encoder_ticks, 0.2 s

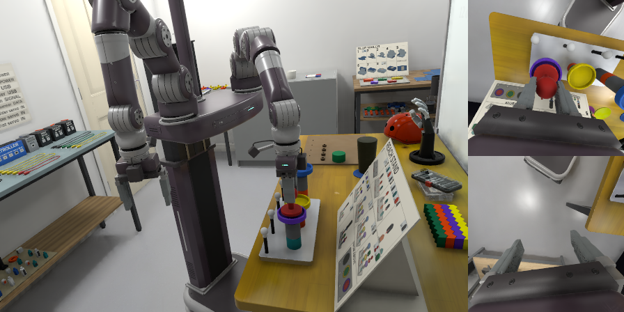R joints 66 30 8 134 -1 7 -13, 174 -445 982, 0 -1 -100, 78 62 0, 94. L joints -44 59 20 52 0 48 65, 437 -179 929, 0 0 -100, -35 94 0, 38. Torso joints 806. Base. Camera 831 -844 1364, -61 70 -37, 78 61 -13
2798,2392,2137,3575,2037,2130,1895,94,1545,2717,2280,2644,2047,2594,2782,38,806,0,0,2048

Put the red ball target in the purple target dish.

2798,2392,2137,3575,2037,2130,1895,94,1544,2721,2283,2644,2046,2588,2783,28,806,0,0,2048
